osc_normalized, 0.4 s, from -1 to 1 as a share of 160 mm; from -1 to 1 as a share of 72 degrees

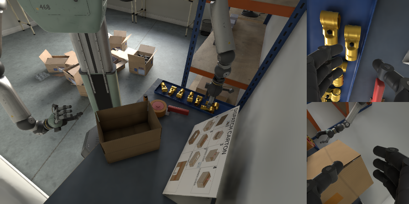R 267 -48 147, -4 89 46, 43 -40 81, 50, tips 0 -34 145, 23 33 146, 0 33 147, -23 33 147. L 164 692 97, -3 1 -100, 91 -41 -3, 50, tips 0 34 145, 23 -33 147, 0 -34 146, -23 -33 146. Base. Camera 809 291 776, -69 7 -72, 6 100 4

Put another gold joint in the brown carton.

[0.002, 0.002, 0.000, 0.000, 0.000, 0.000, 0.20, 0.000, 0.000, 0.000, 0.000, 0.000, 0.000, 0.000, 0.000, 0.000, 0.000, 0.000, 0.000, -0.304, 0.371, -0.242, -0.018, -0.016, -0.073, 0.21, 0.000, 0.000, 0.000, 0.000, 0.000, 0.000, 0.000, 0.000, 0.000, 0.000, 0.000, 0.000, 0.000, 0.000, 0.000]
